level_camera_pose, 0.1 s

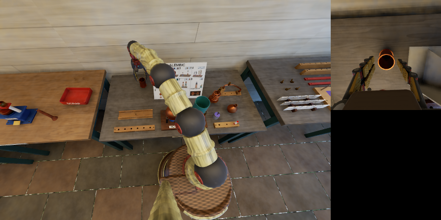R -206 759 718, 0 100 1, 100 0 7, 68. Base. Camera 872, 0 88 47, 100 0 0
R449690430500600501600500507068 B500500500

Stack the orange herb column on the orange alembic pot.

R449697430
